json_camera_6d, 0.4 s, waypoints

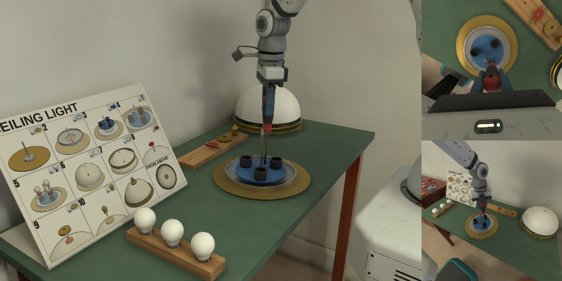R 154 -86 1040, 0 93 38, -9 -38 92, 31. Base. Camera 497, -1 -93 -37
{"arm": {"position": [0.154, -0.086, 1.040], "rotation": [-0.996, 0.031, -0.081, -0.087, -0.375, 0.923], "gripper": 0.031}, "base": [0.000, 0.000, 0.000]}

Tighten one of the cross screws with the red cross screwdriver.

{"arm": {"position": [0.156, -0.086, 1.039], "rotation": [-0.585, 0.296, -0.755, -0.811, -0.216, 0.544], "gripper": 0.021}, "base": [0.000, 0.000, 0.000]}
